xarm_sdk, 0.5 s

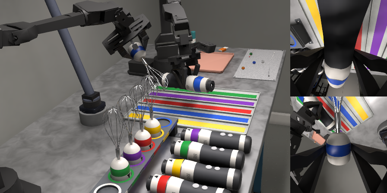R 165 59 249, -9 63 -77, -62 -64 -46, 47. L 287 171 106, 19 -21 -96, 15 97 -18, 48. Camera 751 -864 588, -48 77 -41, 87 49 -8
right.set_servo_cartesian([165.1, 59.3, 248.5, -149.3, 26.7, -28.8])
right.set_gripper_position(600)
left.set_servo_cartesian([286.5, 171.4, 106.1, -169.5, 12.3, 173.4])
left.set_gripper_position(612)

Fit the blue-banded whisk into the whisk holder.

right.set_servo_cartesian([126.7, 27.0, 193.7, -165.3, 31.5, -47.7])
right.set_gripper_position(543)
left.set_servo_cartesian([303.2, 163.4, 64.2, -178.5, 9.0, 185.0])
left.set_gripper_position(552)
